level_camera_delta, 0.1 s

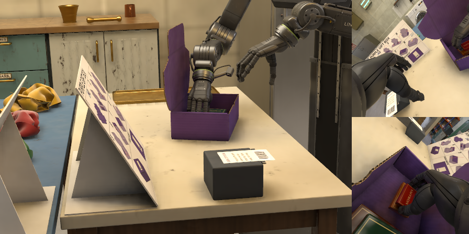R 73 459 1675, 0 100 0, -22 0 -98, 51, tips 12 6 105, 18 70 105, 3 70 105, -11 70 102, -23 65 92. L 196 296 1464, -17 99 -1, 98 17 10, 70, tips 12 2 104, 17 -81 105, 3 -81 106, -10 -81 102, -23 -81 89. Base. Camera 497, -1 26 97, 100 3 0

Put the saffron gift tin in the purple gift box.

R500507500500500500502t500500500i500501500m500501500r500503500l500503500 L500500500500500500501t500500500i500500500m500500500r500500500l500501501 B500500500
